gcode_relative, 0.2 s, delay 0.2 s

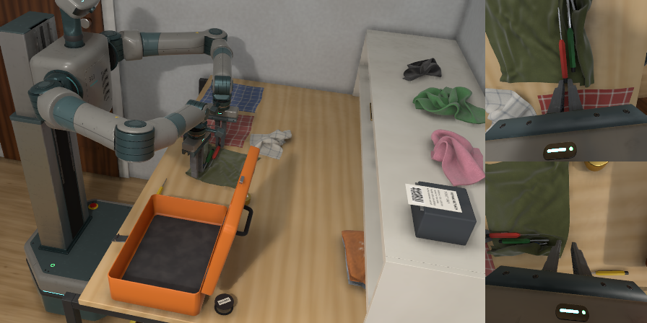R 527 -115 40, 0 8 -100, -22 -97 -8, 26. L 563 113 26, 0 0 -100, -100 -2 0, 9. Base. Camera 875 -1472 1068, -11 81 -57, 98 18 6

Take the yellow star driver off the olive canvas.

T1 G91 G1 X-9.4 Y-16.0 Z1.6 A-0.2 B0.0 C-7.0 S25.8
T2 G91 G1 X-0.1 Y-2.4 Z-0.6 A0.0 B0.0 C0.0 S0.0
